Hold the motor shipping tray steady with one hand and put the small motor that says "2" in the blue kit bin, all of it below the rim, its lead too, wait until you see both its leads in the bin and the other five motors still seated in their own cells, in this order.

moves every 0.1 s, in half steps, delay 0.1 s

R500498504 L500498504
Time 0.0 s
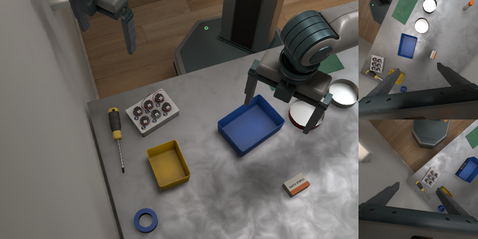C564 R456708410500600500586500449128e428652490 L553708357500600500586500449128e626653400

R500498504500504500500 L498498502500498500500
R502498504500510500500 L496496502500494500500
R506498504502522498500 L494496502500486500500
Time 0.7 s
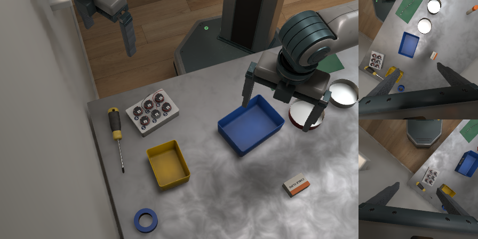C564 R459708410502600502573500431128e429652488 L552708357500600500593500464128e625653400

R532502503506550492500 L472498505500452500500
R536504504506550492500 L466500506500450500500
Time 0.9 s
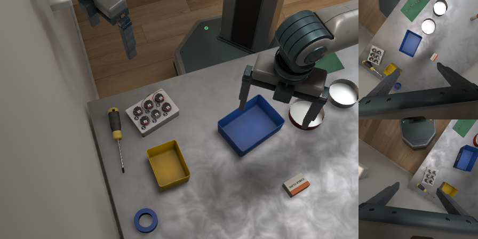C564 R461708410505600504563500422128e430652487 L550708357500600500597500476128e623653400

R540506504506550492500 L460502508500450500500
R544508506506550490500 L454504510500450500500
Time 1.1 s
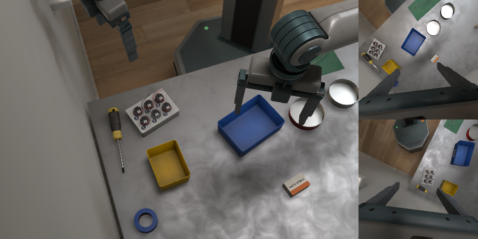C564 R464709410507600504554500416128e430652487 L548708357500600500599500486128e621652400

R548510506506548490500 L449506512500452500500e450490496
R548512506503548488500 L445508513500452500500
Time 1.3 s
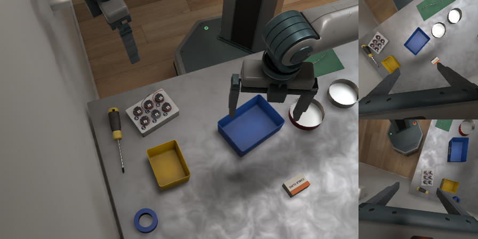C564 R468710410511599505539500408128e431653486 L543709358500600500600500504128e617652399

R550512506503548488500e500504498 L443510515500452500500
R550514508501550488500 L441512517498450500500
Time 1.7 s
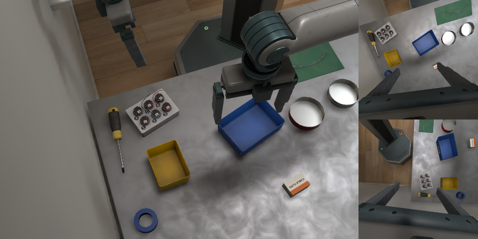C564 R475712410517599503516500401128e430653487 L535710360500600500596500527128e610650399

R548520508501550486500 L435518521500450500500
R548520508499550486500 L435520521500452500500
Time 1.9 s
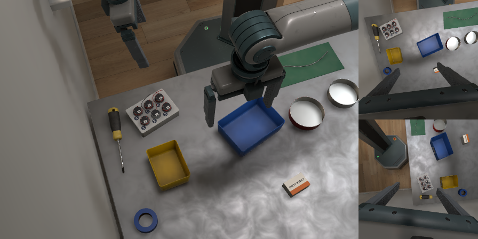C564 R479713411520598500502500400128e429653488 L530712361500600500592500540128e605650399

R548522508497550486500 L435522523498452500500
R549522510497548486500 L435524525498452500500
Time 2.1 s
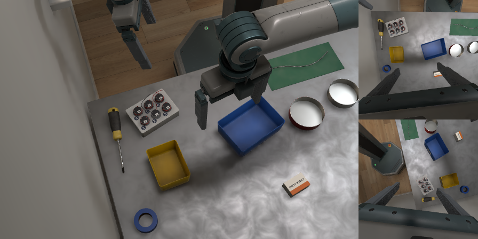C564 R484716411524597496485500401128e427654489 L524714363501600500584499555128e601650399

R547524510495548486500e483504517 L435526527498450502500
R544526508495550486500e485502517 L433530527500450502500e438504505
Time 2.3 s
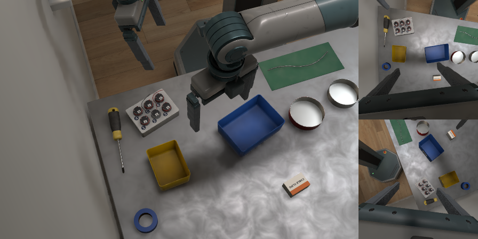C564 R487717411526596493475500403128e426654491 L520716364501600500578499563128e597650399

R542528508495550486484e487500517 L435532529500450502460e438506503
R542530508493550486500 L435532529500450500460e436510505
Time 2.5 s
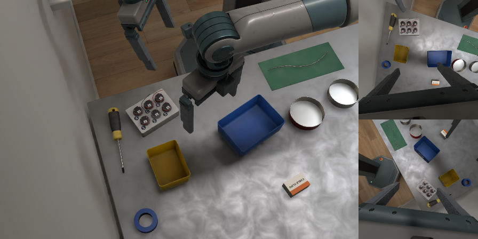C564 R490719412528595488462500407125e425653492 L515718366500600500568500573128e592650400

R540530508493550486500 L437534531500452500460e436512505
R540532506491548488500 L437536531500452500460
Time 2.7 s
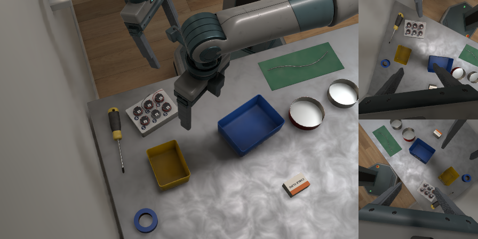C564 R494723412530594481447500415112e424653494 L508722369500600500555499584076e588651400

R538532506491548488500 L439538533500452500460
R538534506489548488500 L441542533498450502478
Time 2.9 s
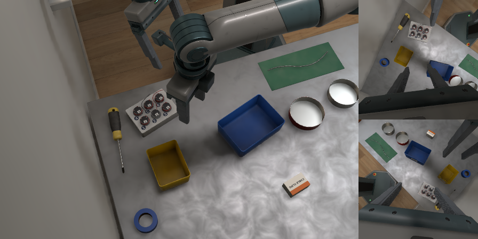C564 R496725412529593477439500421112e424652494 L504724371501600501546499589037e583652401

R536536508489550488500 L444544535498450502500
R534538508490550490500 L446546535498450502500
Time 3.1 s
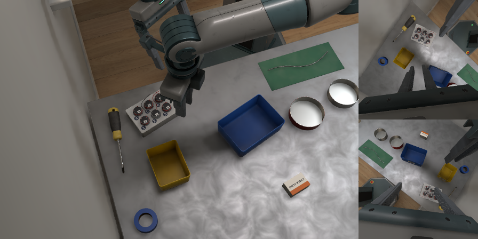C564 R500729413528591469426500433112e424650495 L499729374500600500530500595027e579653401

R532536507490550490500 L448546536500450500500
R528538505488550491500 L452548536500450500500
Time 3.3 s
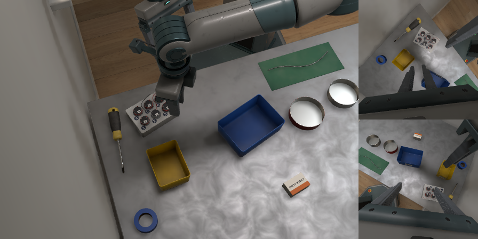C564 R502731413526589464419499441112e425648494 L495731376500600500520500598027e575654402

R526540505488550493500 L454552536500450500500
R524542505486550493500 L458554536500452500500
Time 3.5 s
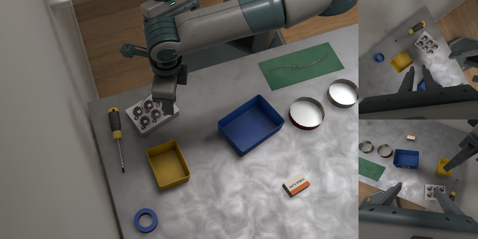C564 R504735413522587456410500455112e427648493 L491736379501600500503500600027e571656402

R524544505486550495500 L460556538500452502500
R520544505486550495500 L466556538500452502500
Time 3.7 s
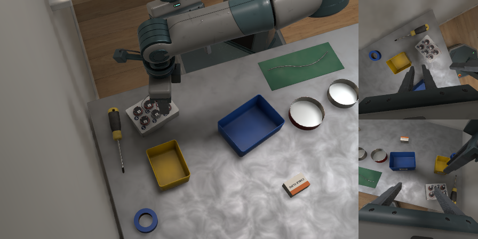C564 R506739414516585450405499468112e429649490 L487741382501600501490499599027e568657403

R518544503484550497500e532548446 L470558537498450500500e460518510
R514544501484550497500e535554444 L476556535498450500500e462516510
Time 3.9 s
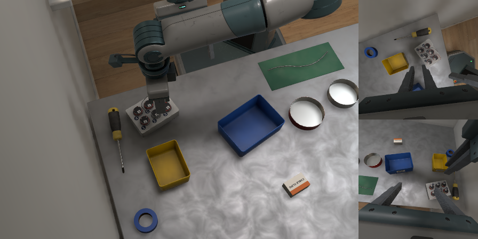C564 R507741414512584447403500478112e431652486 L485745384500600501480499598027e566659403

R512544501484550497500e545558440 L480552535500450500500
R510542502484550499500 L485546531500454500500
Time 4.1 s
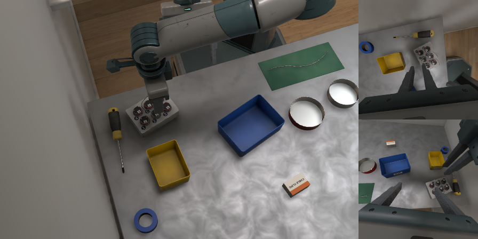C564 R508745414505581442400500491112e434657482 L483749386501600500466500594027e563659404

R506538502484550501500 L489542527500458502500
R504536500484550503500 L493536522500466502500
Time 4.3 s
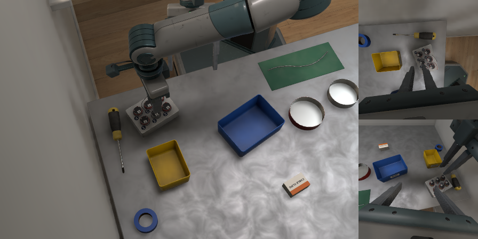C564 R509750414495578438400500508112e438661477 L481754389500600500452500588027e561660405

R500530500484550503500 L497530520500474500500
R498526502482550505500e570548445 L499522516500484500500
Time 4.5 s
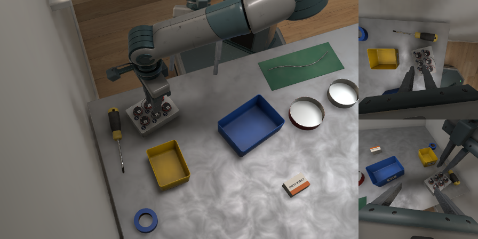C564 R509752414486576436402500522112e443666472 L481757391500600500445500583027e561661405

R494520502484550507500e574542449 L499516512
R494516504486544507500e568536457 L498510508
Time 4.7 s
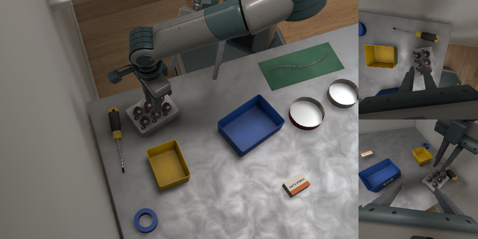C564 R508754414479573436405500532112e449669468 L481758391500600501442500582027e560662405

R496508504488536505500
R498506504492526504500 L500500504
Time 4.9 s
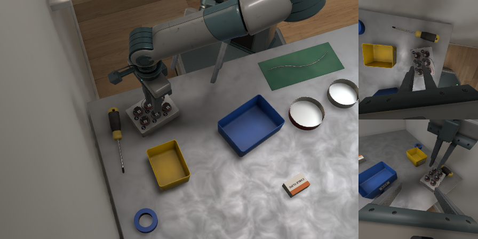C564 R508755414469571436410500543112e454671465 L481759392500600501442500581027e560662405

hold
R498498502
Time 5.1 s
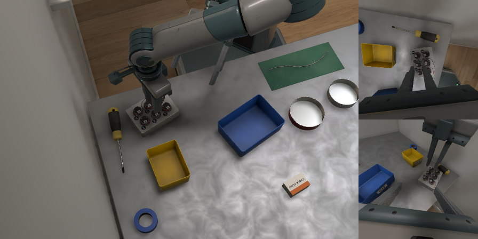C564 R508756414464569437413500549112e456673463 L481759392500600501442500581027e560662405

hold
hold
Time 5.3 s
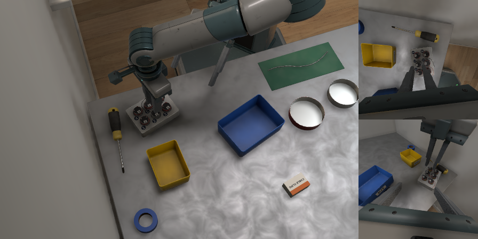C564 R507756414463569437414500551112e457673463 L481759392500600501442500581027e560662405

hold
hold
hold
R500498504 L500496504
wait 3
R500500502 L500500504
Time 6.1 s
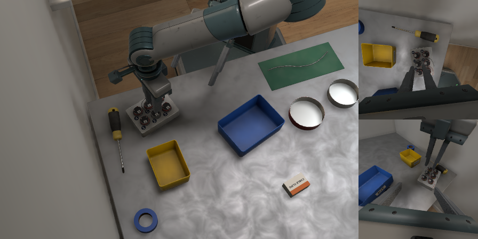C564 R507756414463569437414500551112e457673463 L481759392500600501442500581027e560662405

R496506500498506500500 L502514506
R490514498498512502500 L502530506
R480528495496524504500 L502542506
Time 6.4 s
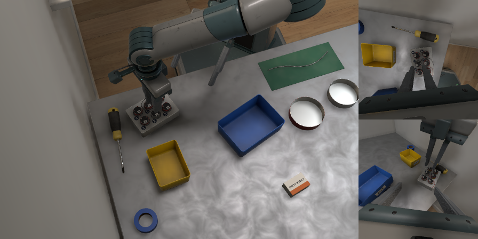C564 R507757414461568438415500553112e457674463 L481761393500600501442500581027e560663405

R472540491494534504500 L500544504
R463550488492542506500 L500532504
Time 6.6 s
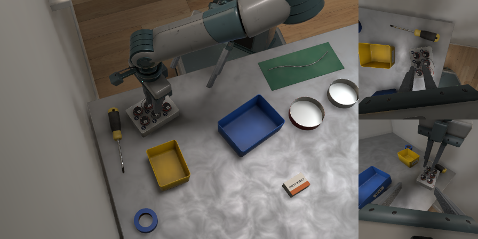C564 R505759413457567440418499558112e459677462 L481763393500600501442500581027e559665404

R461556488492546506500e541562480
R459554486492544506500e537562482 L500506502
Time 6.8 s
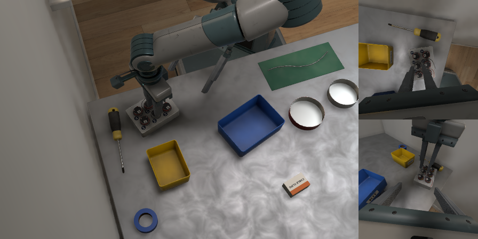C564 R502763412449566444426500567112e462683460 L481766393500600501442500581027e559666404

R461550486494538506500
R461542484494526504500
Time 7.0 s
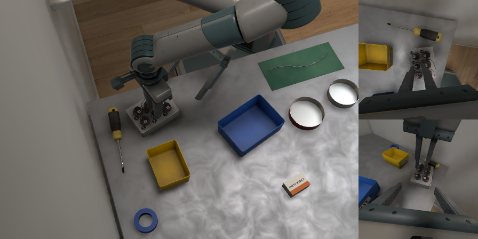C564 R499769410440563451436500577112e465687459 L481767393500600501442500581027e559666404

R461536482496518502500
R461532478
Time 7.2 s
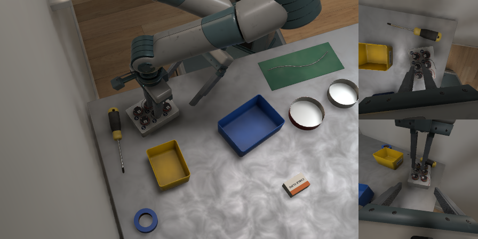C564 R496771409437562453440500580112e466690459 L481767393500600501442500581027e559666404

R459528476
R463524476
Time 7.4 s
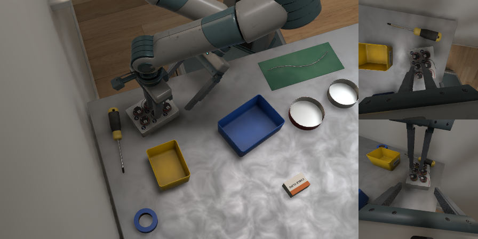C564 R493774407436562455442500582112e465692459 L481767393500600501442500581027e559666404

R467520480
R477514487
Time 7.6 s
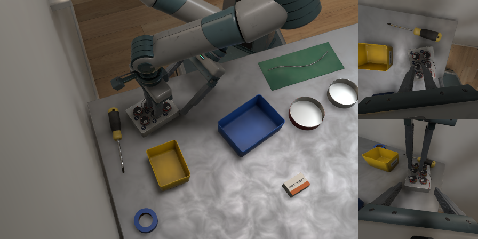C564 R490776405436562455443500582112e463693460 L481767393500600501442500581027e559666404

hold
hold
